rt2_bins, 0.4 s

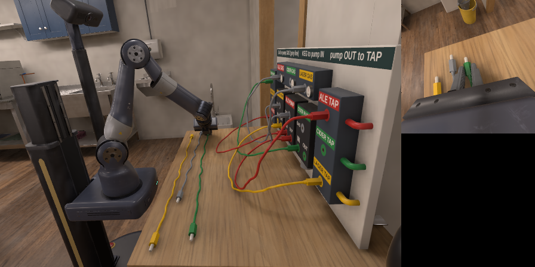R 408 317 16, 1 71 -70, 100 -2 0, 17. Base. Camera 489 -757 404, -10 94 -34, 99 7 -10

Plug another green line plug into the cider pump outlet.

0 129 124 161 128 129 120 255 128 128 128
